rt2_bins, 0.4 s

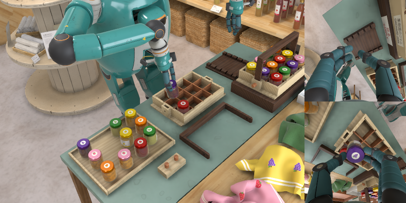R 388 -140 941, 9 16 -98, -71 70 5, 38, tips 0 -28 145, 12 27 146, -12 27 146. L 341 296 961, -1 0 -100, 87 -50 -1, 12, tips 0 15 146, 12 -14 147, -12 -14 146. Base. Camera 1131 -807 1711, -60 46 -65, 66 74 -8

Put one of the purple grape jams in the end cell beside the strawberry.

0 127 127 108 129 125 128 208 128 128 128 128 128 128 128 128 128 128 128 128 128 128 128 231 128 128 128 128 128 128 128 128 128 128 128 128
